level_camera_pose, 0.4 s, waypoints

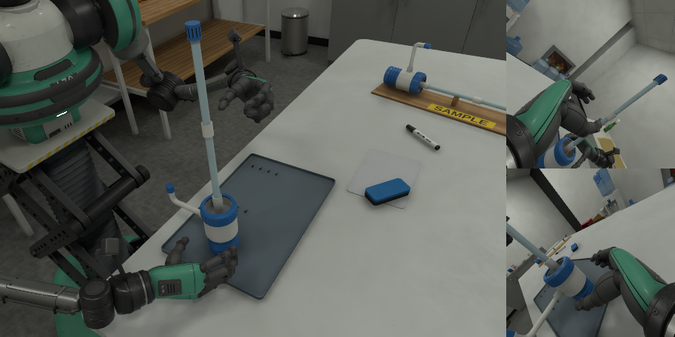R -117 592 492, 34 28 90, 94 -4 -34, 91, tips 14 -6 124, 21 100 125, 4 100 126, -12 101 122, -27 99 105. L -47 363 644, -46 -4 -89, -88 14 45, 46, tips 15 -16 124, 24 -77 125, 6 -77 125, -10 -40 66, -22 -39 59. Base. Camera 667, -3 63 78, 100 4 0
R471648373534528590594496466091t500500500i500500500m500500500r500500500l500500500 L488591411454496411412514545046t500500500i500500500m500500500r500500500l500500500 B500500500

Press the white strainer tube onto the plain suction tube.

done
